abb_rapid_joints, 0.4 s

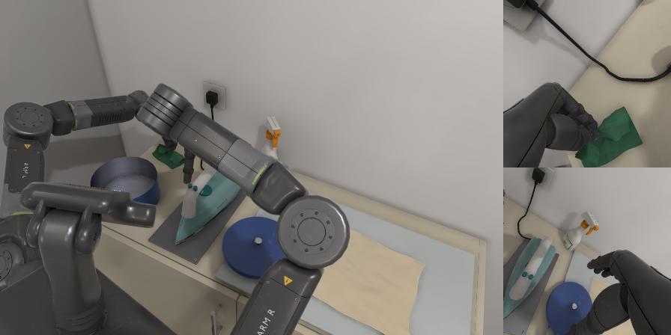R joints 142 5 -83 88 -86 98 -96, 429 82 298, 0 0 -100, 100 0 0, 96, tips 15 -12 123, 21 106 124, 4 106 125, -13 107 122, -28 104 102. L joints -48 129 42 74 104 -44 12, 637 428 37, -8 10 -99, -99 6 8, 0, tips 14 -38 126, 21 -50 125, 4 -48 126, -13 -47 121, -28 -49 109. Torso joints 173. Camera -12 -327 836, 62 41 -68, 58 -81 4
T_ROB_R: MoveAbsJ [141.6,4.8,-82.9,88.1,-85.9,97.7,-96.1], vmax, fine, tool0;
T_ROB_R: g_MoveTo 96.0;
T_ROB_R: Set_thumb [14.9,-12.0,123.1];
T_ROB_R: Set_index [21.1,105.6,124.2];
T_ROB_R: Set_middle [3.9,106.3,125.3];
T_ROB_R: Set_ring [-12.6,106.7,121.6];
T_ROB_R: Set_little [-28.2,104.3,102.2];
T_ROB_L: MoveAbsJ [-48.3,129.5,41.8,73.5,103.7,-44.0,11.9], vmax, fine, tool0;
T_ROB_L: g_MoveTo 0.0;
T_ROB_L: Set_thumb [14.4,-37.6,125.6];
T_ROB_L: Set_index [21.1,-49.6,125.3];
T_ROB_L: Set_middle [3.9,-48.3,126.0];
T_ROB_L: Set_ring [-12.6,-46.8,121.1];
T_ROB_L: Set_little [-27.9,-48.9,108.7];
Set_torso [173.1];

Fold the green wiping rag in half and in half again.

T_ROB_R: MoveAbsJ [141.5,4.9,-82.9,88.1,-85.9,97.6,-96.2], vmax, fine, tool0;
T_ROB_L: MoveAbsJ [-43.0,119.9,35.4,87.4,83.8,-27.9,28.5], vmax, fine, tool0;
T_ROB_L: g_MoveTo 0.2;
T_ROB_L: Set_thumb [15.8,-48.1,122.6];
T_ROB_L: Set_index [20.7,-45.0,123.8];
T_ROB_L: Set_middle [4.6,-46.1,124.2];
T_ROB_L: Set_ring [-12.5,-47.5,121.1];
T_ROB_L: Set_little [-27.8,-49.7,108.7];
